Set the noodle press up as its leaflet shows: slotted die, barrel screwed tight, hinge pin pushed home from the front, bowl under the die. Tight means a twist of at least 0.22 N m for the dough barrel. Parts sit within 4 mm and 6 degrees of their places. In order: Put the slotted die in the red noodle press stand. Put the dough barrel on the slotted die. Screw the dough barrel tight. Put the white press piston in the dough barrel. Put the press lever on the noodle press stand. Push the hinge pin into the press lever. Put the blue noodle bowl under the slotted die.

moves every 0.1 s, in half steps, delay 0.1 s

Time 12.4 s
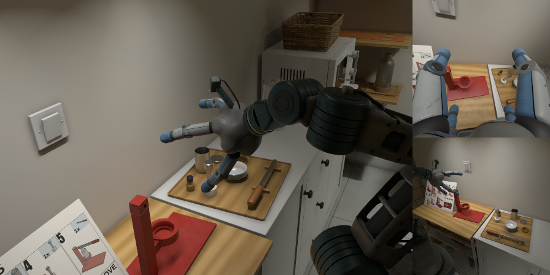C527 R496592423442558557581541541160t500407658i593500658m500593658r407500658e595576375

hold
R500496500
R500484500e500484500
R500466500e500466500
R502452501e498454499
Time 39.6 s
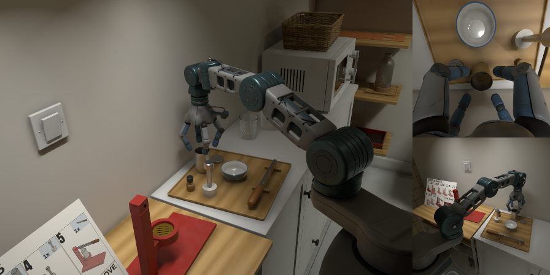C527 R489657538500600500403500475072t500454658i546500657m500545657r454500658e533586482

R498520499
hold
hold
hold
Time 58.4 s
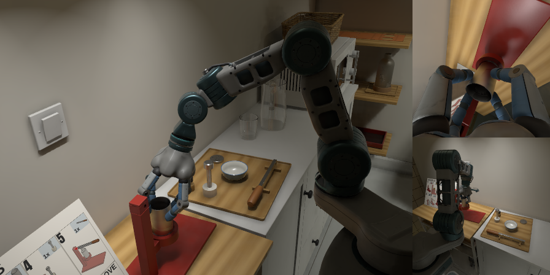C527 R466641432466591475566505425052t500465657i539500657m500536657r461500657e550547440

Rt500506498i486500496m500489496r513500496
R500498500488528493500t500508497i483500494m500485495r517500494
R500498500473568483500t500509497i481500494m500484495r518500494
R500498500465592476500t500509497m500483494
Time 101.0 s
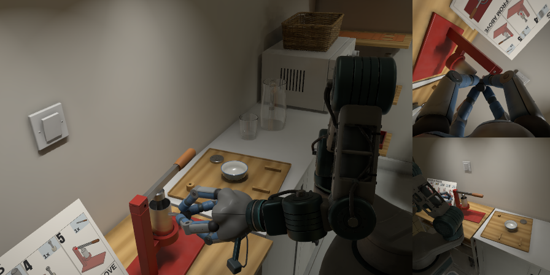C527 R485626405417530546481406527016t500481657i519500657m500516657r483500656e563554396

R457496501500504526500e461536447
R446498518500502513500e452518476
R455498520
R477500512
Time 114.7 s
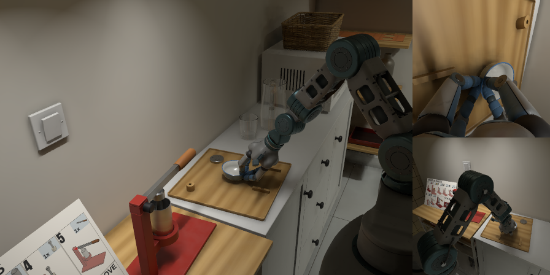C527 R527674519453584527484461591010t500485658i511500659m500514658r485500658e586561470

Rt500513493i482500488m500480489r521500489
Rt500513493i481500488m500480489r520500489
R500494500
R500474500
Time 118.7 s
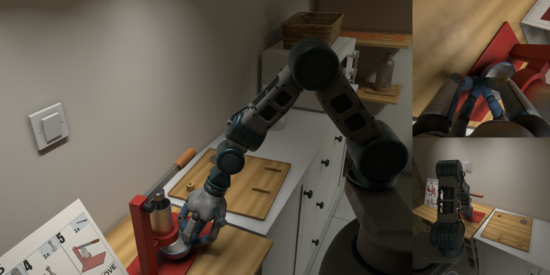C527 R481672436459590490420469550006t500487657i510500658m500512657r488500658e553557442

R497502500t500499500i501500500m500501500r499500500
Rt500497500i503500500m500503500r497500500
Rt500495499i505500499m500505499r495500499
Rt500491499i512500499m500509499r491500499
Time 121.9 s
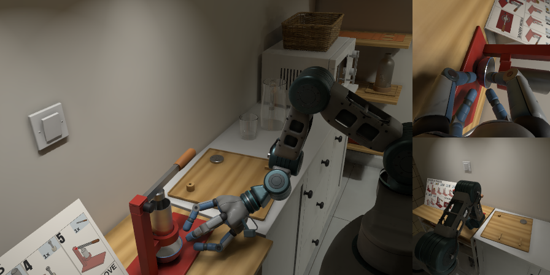C527 R488667437413543476452436560050t500465658i534500658m500534658r466500658e563576460

R567434519504500485500t500498499i503500499m500503499r497500499
R558430514506500477500t500490500i511500500m500512500r489500500
R544434510508498468500t500484500i516500500m500516500r484500500
R535438511509498464500i515500500e595410425
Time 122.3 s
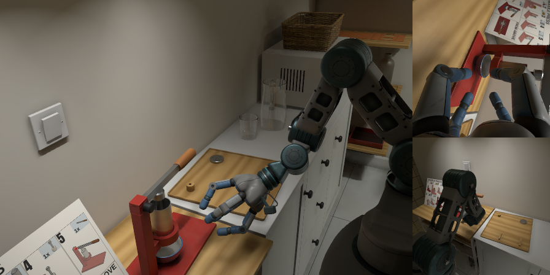C527 R500654440420556477442441557072t500454658i545500658m500545658r455500658e581555452

R534440512509502464500
R530448511509502471500
R519464508506502477500
R509482505
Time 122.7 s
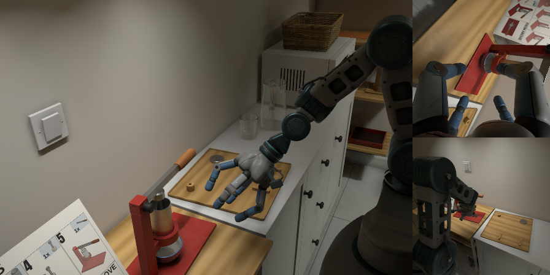C527 R506645442433571481432450554089t500445657i554500658m500554658r446500657e595546443

hold
hold
hold
hold
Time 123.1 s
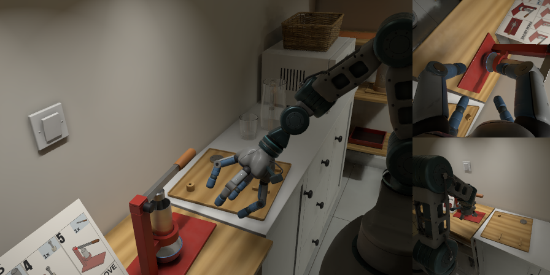C527 R507643443435574482431452554089t500445657i554500658m500554658r446500657e597545441

hold
hold
hold
hold
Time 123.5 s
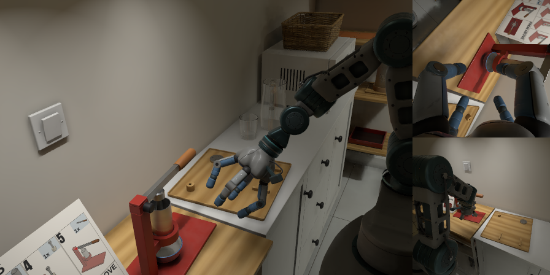C527 R507643443435574482431452554089t500445657i554500658m500554658r446500657e597545441

hold
hold
hold
hold
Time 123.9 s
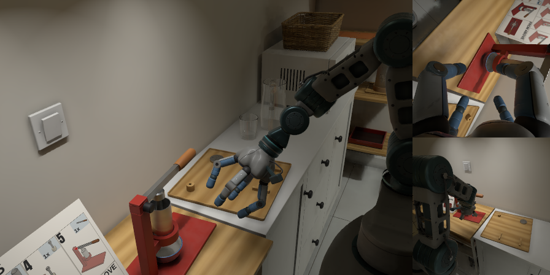C527 R507643443435574482431452554089t500445657i554500658m500554658r446500657e597545441

done
